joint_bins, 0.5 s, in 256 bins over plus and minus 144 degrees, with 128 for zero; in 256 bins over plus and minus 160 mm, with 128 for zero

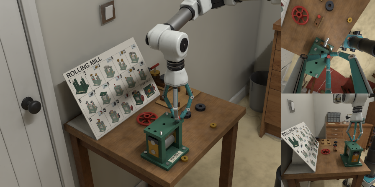R joints 79 27 -95 97 -99 80 94, 441 5 158, -4 3 -100, -92 39 5, 11, tips 0 -10 199, 12 7 199, -11 7 200. Torso joints 533. Base. Camera 198 1083 972, 28 -79 -54, -95 -30 -6

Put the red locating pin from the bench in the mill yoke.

128 128 128 128 128 128 128 32 128 121 128 133 131 129 123 131 129 128 128 128 128
